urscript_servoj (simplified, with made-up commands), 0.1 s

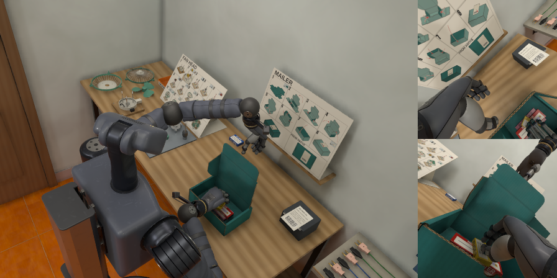R joints 21 18 -67 120 -40 -78 65, 469 10 69, 59 5 -81, 80 7 59, 0, tips 15 39 124, 21 55 126, 4 53 126, -12 59 121, -27 57 109. L joints 92 10 -68 69 70 -98 43, 602 6 283, -30 6 -95, -93 19 31, 51, tips 15 -14 124, 21 -79 125, 4 -80 125, -12 -80 122, -27 -83 110. Torso joints 673. Base. Camera -234 -599 1211, 53 54 -66, 77 -64 9
right: servoj([0.3602, 0.3122, -1.1739, 2.0967, -0.6959, -1.3693, 1.1410])
right: rq_move(254)
right: set_thumb([0.015, 0.039, 0.124])
right: set_index([0.021, 0.055, 0.126])
right: set_middle([0.004, 0.053, 0.126])
right: set_ring([-0.012, 0.059, 0.121])
right: set_little([-0.027, 0.057, 0.109])
left: servoj([1.6032, 0.1782, -1.1937, 1.2113, 1.2190, -1.7042, 0.7574])
left: rq_move(120)
left: set_thumb([0.015, -0.014, 0.124])
left: set_index([0.021, -0.079, 0.125])
left: set_middle([0.004, -0.080, 0.125])
left: set_ring([-0.012, -0.080, 0.122])
left: set_little([-0.027, -0.083, 0.110])
set_torso([0.673])
set_base([0.000, 0.000, 0.0000])

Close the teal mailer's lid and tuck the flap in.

right: servoj([0.3493, 0.3188, -1.1766, 2.0673, -0.7058, -1.3436, 1.1654])
right: rq_move(255)
right: set_thumb([0.015, 0.041, 0.124])
right: set_index([0.021, 0.050, 0.125])
right: set_middle([0.004, 0.050, 0.126])
right: set_ring([-0.012, 0.055, 0.121])
right: set_little([-0.027, 0.054, 0.109])
left: servoj([1.6029, 0.1757, -1.1943, 1.2028, 1.2188, -1.7018, 0.7522])
left: set_thumb([0.015, -0.013, 0.124])
left: set_index([0.021, -0.080, 0.125])
left: set_little([-0.027, -0.083, 0.109])
set_base([0.000, 0.000, -0.0004])
